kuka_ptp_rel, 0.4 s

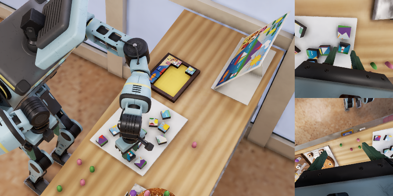R joints 152 58 -92 127 -60 100 -109, 357 -244 224, 0 0 -100, 0 100 0, 110. L joints 125 4 -99 68 -81 85 51, 560 -18 50, -1 0 -100, -22 -98 0, 43. Torso joints 381. Base. Camera 1023 -700 1579, -29 50 -81, 82 57 5

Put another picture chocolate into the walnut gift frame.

L: PTP_REL {A1 -0.32, A2 -0.15, A3 -0.06, A4 -0.24, A5 -0.19, A6 -0.30, A7 -0.44}
